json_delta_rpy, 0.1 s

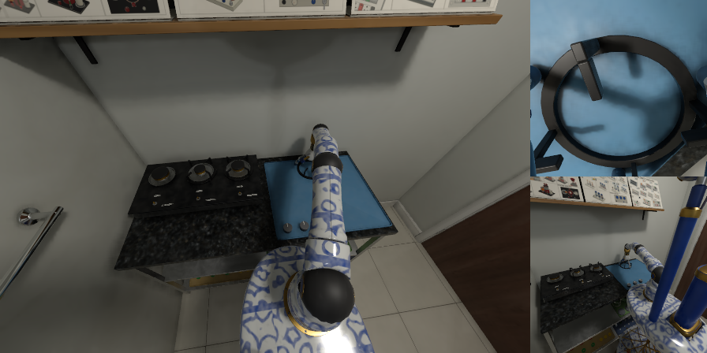R 676 -211 14, 0 -1 -100, 100 -2 0, 142, tips 0 -88 143, 76 44 143, -76 44 143. Base. Camera 17 141 761, 64 -9 -76, -13 -99 0

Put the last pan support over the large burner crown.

{"arm": {"thumb": {"thumb_x": 0.0, "thumb_y": -2.7, "thumb_z": -1.9}, "index": {"index_x": 5.0, "index_y": 3.0, "index_z": -3.0}, "middle": {"middle_x": -5.7, "middle_y": 2.9, "middle_z": -2.9}}}
